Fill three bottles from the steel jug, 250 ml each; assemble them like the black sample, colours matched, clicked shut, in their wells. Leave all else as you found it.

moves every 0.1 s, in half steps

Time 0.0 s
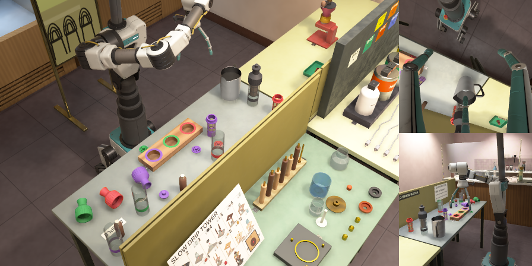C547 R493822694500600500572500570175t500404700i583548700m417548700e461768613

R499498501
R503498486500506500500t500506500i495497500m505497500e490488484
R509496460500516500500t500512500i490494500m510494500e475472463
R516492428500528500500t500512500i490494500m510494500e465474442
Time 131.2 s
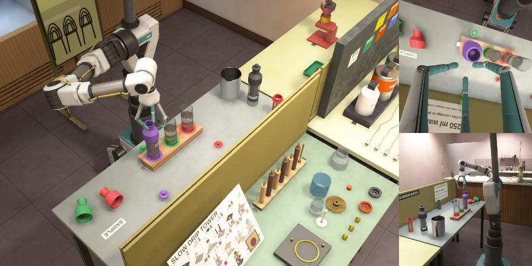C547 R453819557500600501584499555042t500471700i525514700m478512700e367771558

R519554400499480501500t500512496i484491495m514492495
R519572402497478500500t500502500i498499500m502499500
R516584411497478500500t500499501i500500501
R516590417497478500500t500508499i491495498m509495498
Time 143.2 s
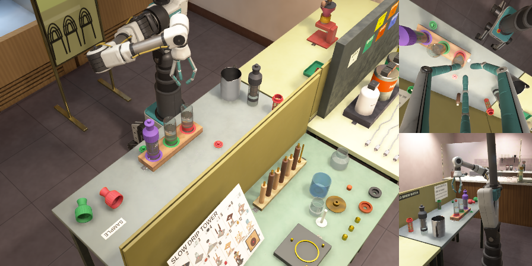C547 R483811620500600500568500573029t500479699i518511699m482510699e400770612

R581534473
R600542465
R610546461
R613546458e589494487
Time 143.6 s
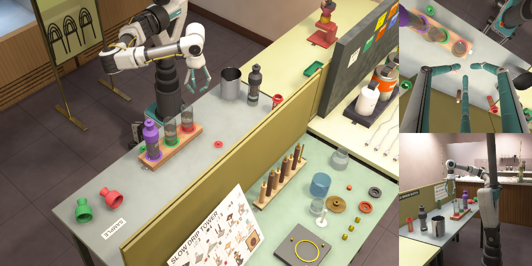C547 R500819614500600501568500573029t500479699i518511699m482510700e412769609

R615544456e595498490
R615542456e596498495
R613544458
R615542456
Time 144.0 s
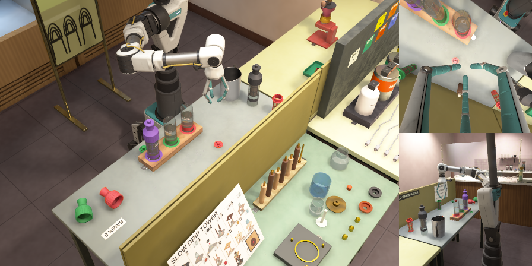C547 R520827606499600501568500573029t500479699i518511699m482510700e430768608

R615542456
R613542455497498500500
R612544456
R613546458
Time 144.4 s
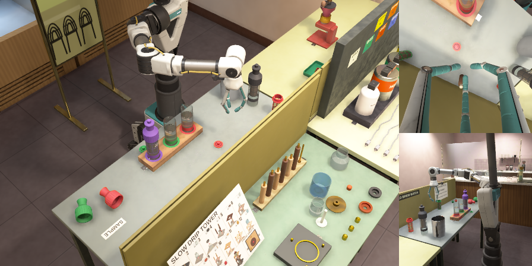C547 R539835598499600501567500574029t500479699i518511699m482510700e449771609

R612548459
R612550459497500497500
R608558461
R599562463
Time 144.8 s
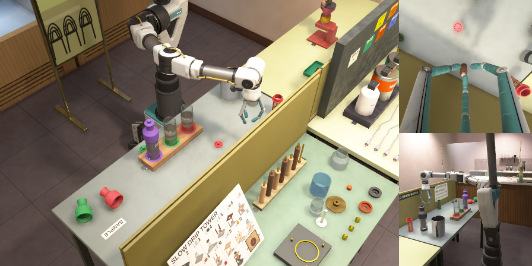C547 R558844590499600501567500574029t500479699i518511699m482510700e471776616

R576562472
R551554483
R524534493
R510518499
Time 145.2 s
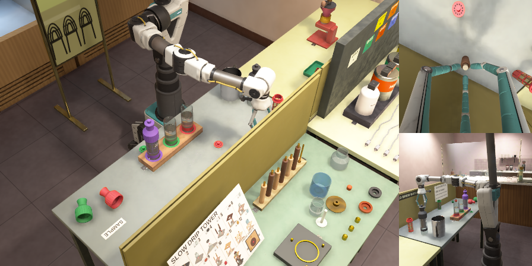C547 R567853587499600500568500574029t500479699i518511699m482510700e485783623

hold
hold
hold
hold
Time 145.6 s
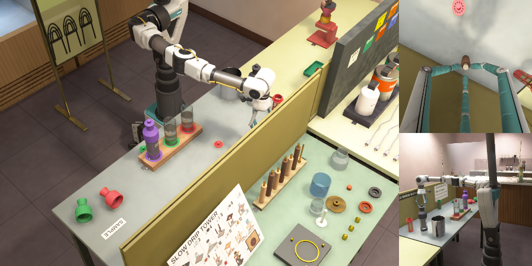C547 R567854587500600500567500574029t500479699i518511699m482510700e485783623

hold
hold
R500496506
hold
